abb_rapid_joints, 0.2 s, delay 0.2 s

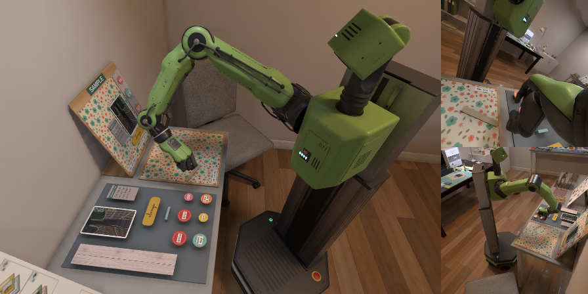R joints -49 138 95 64 41, 399 -290 86, -7 9 -99, -41 91 12, 9, tips 18 30 107, 18 64 108, 6 44 75, -10 40 66. Torso joints 601. Base. Camera 614 260 761, -40 -60 -69, -86 52 4
MoveAbsJ [-49.3,138.4,95.4,63.9,41.0], vmax, fine, tool0;
g_MoveTo 8.6;
Set_thumb [17.5,30.0,106.7];
Set_index [18.2,63.6,107.9];
Set_middle [6.2,43.6,74.6];
Set_ring [-10.1,40.2,66.1];
Set_torso [601.5];
Set_base [0.0,0.0,0.0];

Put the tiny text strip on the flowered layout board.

MoveAbsJ [-49.1,138.4,95.1,64.6,41.2], vmax, fine, tool0;
g_MoveTo 8.5;
Set_thumb [17.5,29.4,106.4];
Set_index [18.0,63.2,107.6];
Set_middle [6.3,43.5,74.4];
Set_ring [-10.1,40.2,65.6];
Set_torso [584.9];
